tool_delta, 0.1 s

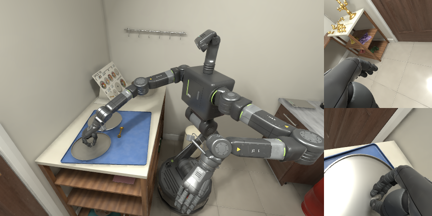R -402 724 669, 0 100 0, -92 0 -40, 3, tips 16 38 124, 24 56 125, 6 57 125, -10 41 57, -22 41 52. L 126 581 307, 0 100 0, 72 0 70, 96, tips 15 12 123, 21 -106 124, 4 -106 125, -13 -107 122, -28 -104 102. Base. Camera 747, 3 55 84, 100 -5 0

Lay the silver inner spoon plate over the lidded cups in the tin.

R499501470500500500497t501509497i499496499m500495498r499501499l500501499 L500500500 B500500500
